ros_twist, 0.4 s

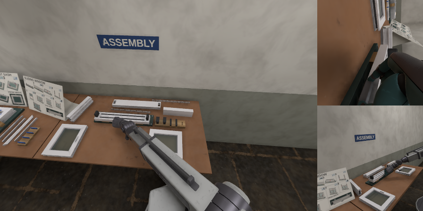R 559 520 54, 69 3 -73, -1 100 3, 18, tips 14 20 122, 16 74 123, 7 32 69, -8 29 64, -17 31 56. Base. Head 5 48. Camera 32 179 873, 67 6 -74, 9 -100 0

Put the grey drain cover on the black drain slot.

twist: {linear: {x: 0.011, y: 0.001, z: 0.001}, angular: {x: 0.00, y: 0.00, z: 0.00}}
gripper: {position: 0.003}
thumb: {thumb_x: -0.002, thumb_y: 0.014, thumb_z: -0.003}
index: {index_x: 0.001, index_y: -0.011, index_z: -0.002}
middle: {middle_x: 0.000, middle_y: 0.000, middle_z: 0.000}
ring: {ring_x: 0.000, ring_y: 0.000, ring_z: 0.000}
little: {little_x: 0.000, little_y: 0.000, little_z: 0.000}
cmd_vel: {linear: {x: 0.000, y: 0.000}, angular: {z: 0.000}}
head: {pan: 0.00, tilt: 0.00}
